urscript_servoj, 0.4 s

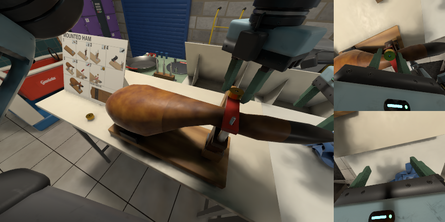R joints 139 52 -88 94 -79 104 -36, 530 -315 140, -1 0 -100, 98 -18 0, 110. L joints 161 -3 -99 71 129 -93 23, 461 -79 231, 1 0 -100, -75 -66 -1, 40. Torso joints 322. Base. Head 14 45. Camera 220 20 376, 69 17 -70, 25 -97 0
servoj([2.4224, 0.9144, -1.5353, 1.6458, -1.3740, 1.8188, -0.6312]) # right
rq_move(1) # right
servoj([2.8041, -0.0580, -1.7348, 1.2312, 2.2518, -1.6238, 0.4066]) # left
rq_move(163) # left
set_torso([0.322])
set_base([0.000, 0.000, 0.0000])
set_head([0.2479, 0.7788])

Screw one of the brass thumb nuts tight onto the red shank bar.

servoj([2.7864, -0.0579, -1.7132, 1.2241, 2.2341, -1.6421, 1.2091]) # left
set_base([0.000, 0.000, -0.0001])
